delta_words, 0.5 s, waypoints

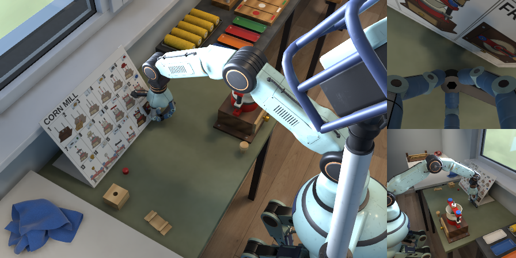R -120 1150 982, 0 100 0, 51 0 86, 17, tips 0 -16 145, 15 8 145, -14 9 146. Base. Camera 1190, 0 78 62, 100 0 0

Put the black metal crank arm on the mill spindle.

R right 149 up 131 away 13 tipaway 0 open 1t500525484i468482474m532480472
